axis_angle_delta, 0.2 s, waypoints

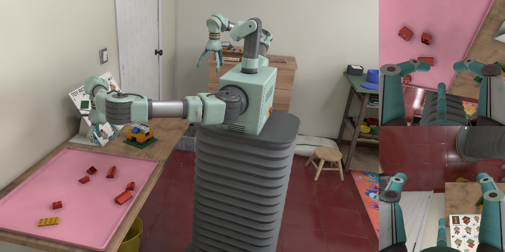R 327 -428 331, 0 0 -100, 35 94 0, 142, tips 0 -82 147, 71 41 147, -71 41 147. L 562 272 137, -1 0 -100, 83 -55 -1, 50, tips 0 33 135, 29 -16 134, -28 -17 134. Base. Camera -251 1230 777, 36 -83 -42, -91 -41 3

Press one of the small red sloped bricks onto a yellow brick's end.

right position: 0.0 0.0 0.0; rotation: 0.16 0.99 0.02 0.1
left position: 1.2 2.2 -0.7; rotation: -0.01 -0.04 1.00 11.5; gripper: 5.0; thumb: 0.0 0.0 0.0; index: 0.1 0.0 0.0; middle: 0.0 0.0 0.0
base: 0.0 0.0 0.0
